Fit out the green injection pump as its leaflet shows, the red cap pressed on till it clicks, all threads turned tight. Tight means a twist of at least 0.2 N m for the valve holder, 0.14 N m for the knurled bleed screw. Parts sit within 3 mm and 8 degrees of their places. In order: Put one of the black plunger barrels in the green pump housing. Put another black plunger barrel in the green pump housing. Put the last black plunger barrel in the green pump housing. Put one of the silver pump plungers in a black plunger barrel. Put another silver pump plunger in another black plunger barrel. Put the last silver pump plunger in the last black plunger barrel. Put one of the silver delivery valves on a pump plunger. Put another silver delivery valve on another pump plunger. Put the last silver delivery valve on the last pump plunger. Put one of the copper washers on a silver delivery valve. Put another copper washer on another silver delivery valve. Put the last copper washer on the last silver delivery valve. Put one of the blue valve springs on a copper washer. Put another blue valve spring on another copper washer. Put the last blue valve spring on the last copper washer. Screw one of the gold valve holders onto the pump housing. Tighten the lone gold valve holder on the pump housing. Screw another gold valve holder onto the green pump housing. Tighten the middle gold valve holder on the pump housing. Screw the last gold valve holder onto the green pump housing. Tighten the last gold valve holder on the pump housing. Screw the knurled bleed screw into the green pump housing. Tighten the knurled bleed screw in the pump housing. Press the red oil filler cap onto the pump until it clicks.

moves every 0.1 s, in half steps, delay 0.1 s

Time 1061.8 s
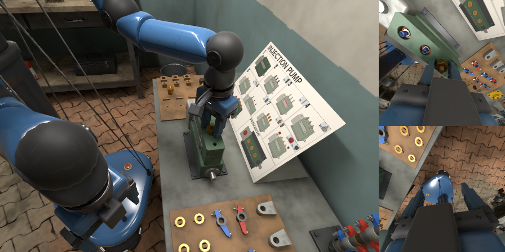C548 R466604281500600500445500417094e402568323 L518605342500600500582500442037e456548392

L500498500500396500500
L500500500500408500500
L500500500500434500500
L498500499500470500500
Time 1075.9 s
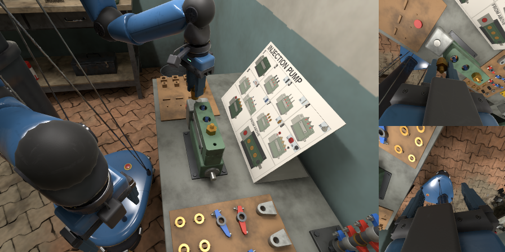C548 R466604281500600500445500417094e402568323 L508597372502600499569498428027e441562412

L515494463499464502500
L515496463499464502500
L515498465500464500500
L515498465500466500500
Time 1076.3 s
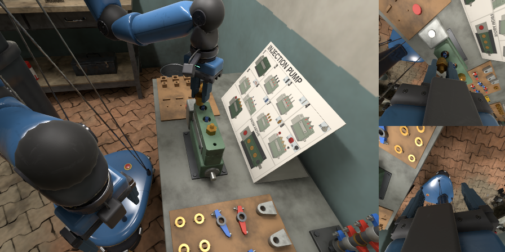C548 R466604281500600500445500417094e402568323 L511596365501600500585499447027e446559406

L515500465500466500500
L515500463500466500500
L514502467500468500500
L512504472500472500500
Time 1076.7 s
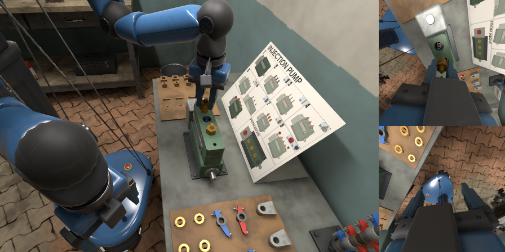C548 R466604281500600500445500417094e402568323 L515597357500600500595500470027e451555401

L507502486500484500500
L502500494
L500498500498500499500
hold
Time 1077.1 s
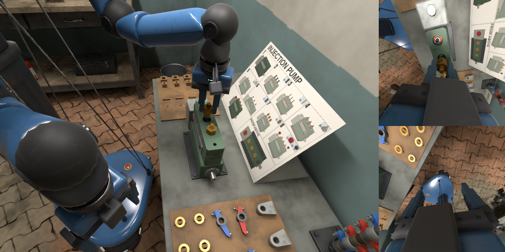C548 R466604281500600500445500417094e402568323 L516597355500600500597500477027e452554400

L499500502
L500508500
L499516497
L498518499
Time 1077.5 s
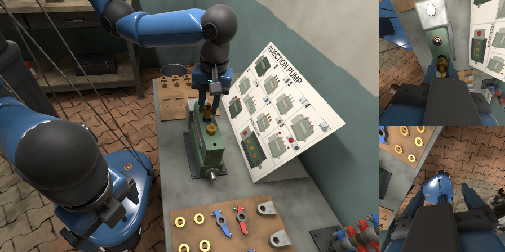C548 R466604281500600500445500417094e402568323 L516600355500600500597500477027e451554400

L500518500
L500518500
L500516500
L498512499
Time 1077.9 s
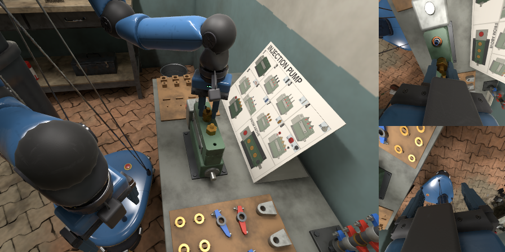C548 R466604281500600500445500417094e402568323 L516603355500600500597500477027e451555401

hold
hold
hold
L498498499500536500500
L498498499500574500500
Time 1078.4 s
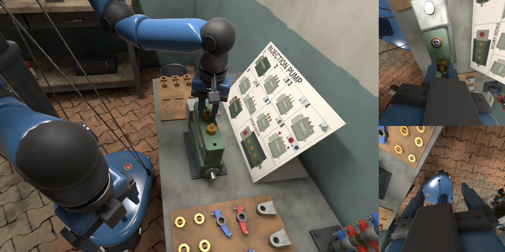C548 R466604281500600500445500417094e402568323 L516604355500600500596500474027e451555401

L498498499500596500500
L498498499500606500500
L498498499500610500500
L498498499500610500500
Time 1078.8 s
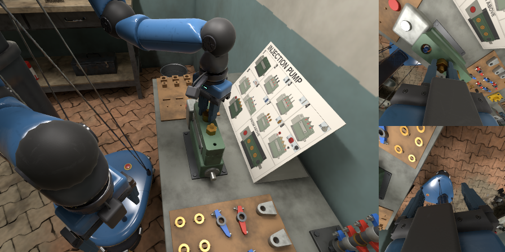C548 R466604281500600500445500417094e402568323 L516604355500600500544500410027e451555401

L498498499500610500500
L498498499500612500500
L498498499500612500500
L497498501500610500500
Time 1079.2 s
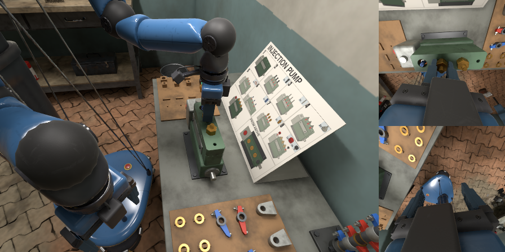C548 R466604281500600500445500417094e402568323 L516604355500600500472500404027e451555401

L497498501500610500500
L497498501500610500500
L497498501500610500500
L497498501500610500500
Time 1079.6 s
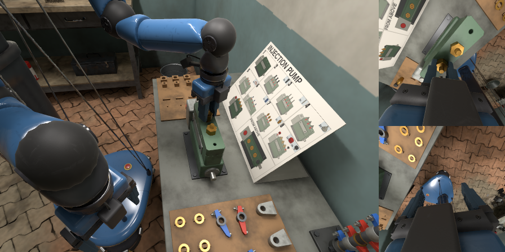C548 R466605280500600500445500417094e402568323 L516604355500600500410500456027e451555401

L497498501500610500500
L499498502500610500500
L499498502500610500500
L499498502500610500500
